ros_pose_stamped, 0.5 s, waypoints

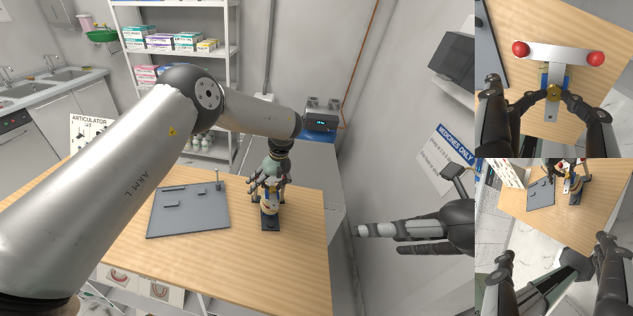R 393 -186 364, 20 64 -74, 42 -74 -52, 126, tips 0 -75 145, 23 74 147, 0 74 147, -23 74 147. L 665 19 156, 5 2 -100, 24 -97 0, 20, tips 0 20 144, 23 -88 141, 0 -18 146, -23 -83 143. Base. Camera 139 18 696, 76 19 -62, 24 -97 0
right_pose: {position: {x: 0.3926, y: -0.1864, z: 0.3643}, orientation: {x: -0.917, y: -0.172, z: -0.168, w: 0.317}}
right_gripper: {position: 0.1261}
right_thumb: {thumb_x: 0.0000, thumb_y: -0.0753, thumb_z: 0.1451}
right_index: {index_x: 0.0230, index_y: 0.0737, index_z: 0.1467}
right_middle: {middle_x: 0.0000, middle_y: 0.0737, middle_z: 0.1467}
right_ring: {ring_x: -0.0230, ring_y: 0.0737, ring_z: 0.1467}
left_pose: {position: {x: 0.6648, y: 0.0187, z: 0.1558}, orientation: {x: -0.993, y: -0.119, z: -0.024, w: 0.005}}
left_gripper: {position: 0.0205}
left_thumb: {thumb_x: 0.0000, thumb_y: 0.0199, thumb_z: 0.1439}
left_index: {index_x: 0.0230, index_y: -0.0877, index_z: 0.1409}
left_middle: {middle_x: 0.0000, middle_y: -0.0183, middle_z: 0.1456}
left_ring: {ring_x: -0.0230, ring_y: -0.0830, ring_z: 0.1432}
base: {forward: 0.0000, left: 0.0000, turn_left: 0.000}

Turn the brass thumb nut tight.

right_pose: {position: {x: 0.3926, y: -0.1865, z: 0.3643}, orientation: {x: -0.918, y: -0.172, z: -0.167, w: 0.317}}
left_pose: {position: {x: 0.6648, y: 0.0180, z: 0.1558}, orientation: {x: -0.996, y: -0.081, z: -0.023, w: 0.003}}
left_gripper: {position: 0.0057}
left_thumb: {thumb_x: 0.0000, thumb_y: 0.0103, thumb_z: 0.1404}
left_index: {index_x: 0.0230, index_y: -0.0886, index_z: 0.1401}
left_middle: {middle_x: 0.0000, middle_y: -0.0033, middle_z: 0.1396}
left_ring: {ring_x: -0.0230, ring_y: -0.0826, ring_z: 0.1434}
base: {forward: 0.0001, left: 0.0000, turn_left: 0.000}
